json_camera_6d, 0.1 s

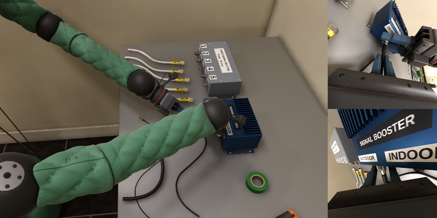R 156 24 978, 11 4 99, 7 100 -4, 32. L 97 30 975, 83 55 11, 7 11 -99, 9. Camera 1637, 0 -67 -75
{"right": {"position": [0.156, 0.024, 0.978], "rotation": [0.991, -0.076, -0.108, 0.071, 0.996, -0.045], "gripper": 0.032}, "left": {"position": [0.097, 0.030, 0.975], "rotation": [0.560, -0.827, -0.051, 0.066, 0.106, -0.992], "gripper": 0.009}}

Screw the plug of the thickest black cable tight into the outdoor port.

{"right": {"position": [0.156, 0.022, 0.978], "rotation": [0.988, -0.132, -0.083, 0.084, 0.899, -0.431], "gripper": 0.032}, "left": {"position": [0.098, 0.029, 0.975], "rotation": [0.557, -0.829, -0.050, 0.067, 0.105, -0.992], "gripper": 0.007}}
